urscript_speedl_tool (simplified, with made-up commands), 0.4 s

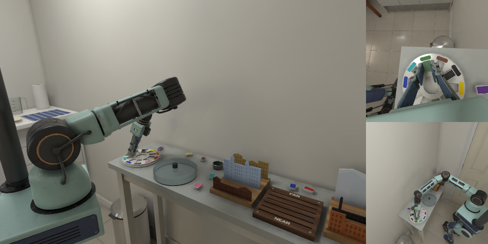R -289 462 1083, -41 90 15, 34 0 94, 21. Base. Camera 504, -1 28 96, 100 4 0

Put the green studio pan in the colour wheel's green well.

speedl(in_tool([-0.001, 0.000, 0.001, 0.00, 0.00, 0.00]), a=5)
rq_move(191)
set_base([0.000, 0.000, 0.000])
